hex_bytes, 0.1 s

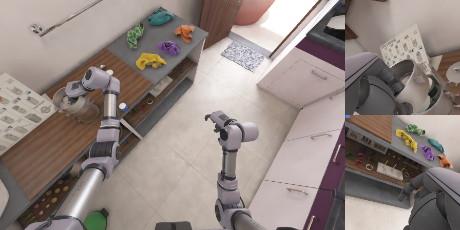R 212 681 210, -1 100 2, -46 -2 89, 39, tips 15 10 124, 24 84 126, 5 43 74, -11 40 66, -27 37 59. L -478 602 344, -33 94 -3, 94 33 6, 0, tips 16 -37 123, 21 -53 125, 5 -49 124, -11 -51 121, -32 -64 109. Base. Camera 856, 0 93 36, 100 0 0

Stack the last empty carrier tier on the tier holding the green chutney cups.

800800800800800800994800800800800800800800800800800800800800800800800800800800800800FFF800800800800800800800800800800800800800800800800800800
